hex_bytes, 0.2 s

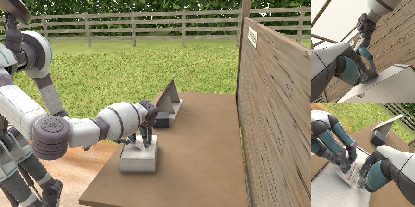R -69 656 1202, 0 100 -2, 6 2 100, 18, tips 22 39 153, 30 77 155, 6 77 154. L -144 640 1204, 86 50 -5, -50 87 4, 0, tips 21 -49 153, 30 -65 154, 6 -66 154. Base. Camera 758, -1 34 94, 100 3 0

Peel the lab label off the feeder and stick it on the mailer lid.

7F9807872800800800D97800800800800800800800800800800800800800800800FFF800800800800800800800800800800800800
